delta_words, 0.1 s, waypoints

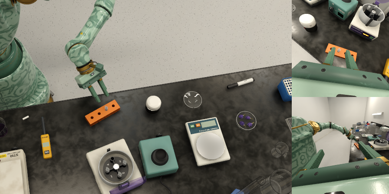R -543 1229 661, 89 7 45, 45 -15 -88, 110. L -30 1420 709, 48 69 -55, -75 -1 -66, 32. Camera 1520, 9 89 45, 99 -10 0

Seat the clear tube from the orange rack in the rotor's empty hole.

R right 0 tipaway 0 L right 3 down 17 near 4 tipright 1
